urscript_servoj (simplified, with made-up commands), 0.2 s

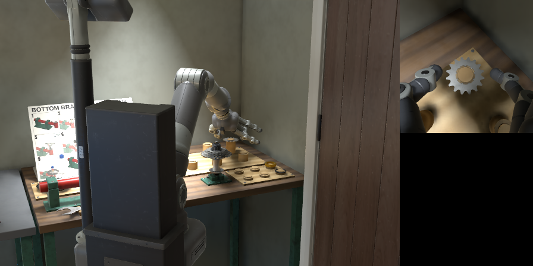R joints -5 42 2 72 -15 26 91, 911 83 77, 69 4 -72, 8 -100 3, 81, tips 0 -53 176, 30 124 157, 0 51 178, -30 123 159. Torso joints 561. Base. Camera -1137 -600 683, 89 36 -26, 37 -93 -1
servoj([-0.0909, 0.7318, 0.0313, 1.2596, -0.2667, 0.4477, 1.5917])
rq_move(120)
set_thumb([0.000, -0.053, 0.176])
set_index([0.030, 0.124, 0.157])
set_middle([0.000, 0.051, 0.178])
set_ring([-0.030, 0.123, 0.159])
set_torso([0.561])
set_base([0.000, 0.000, 0.0000])

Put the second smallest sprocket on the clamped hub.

servoj([-0.0947, 0.7386, 0.0257, 1.2752, -0.2614, 0.4207, 1.6037])
set_index([0.030, 0.125, 0.157])
set_ring([-0.030, 0.126, 0.156])
set_base([0.000, 0.000, 0.0002])
